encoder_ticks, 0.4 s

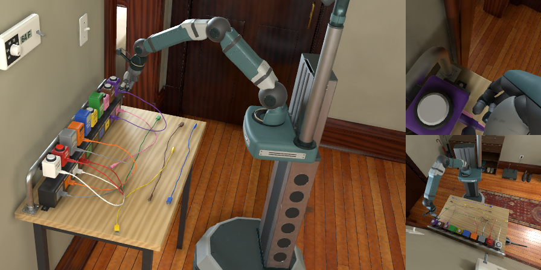R joints 21 44 78 44 92, 687 -225 130, 43 50 -76, -18 -78 -61, 12, tips 17 28 106, 17 66 108, 7 44 74. Torso joints 629. Base. Camera 476 1705 1216, -8 -83 -55, -99 2 11
2287,2549,2932,2545,3100,12,17,28,106,17,66,108,7,44,74,629,0,0,2048

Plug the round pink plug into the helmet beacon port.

2298,2417,3101,2507,3100,12,17,28,106,17,66,108,7,44,73,629,0,0,2048
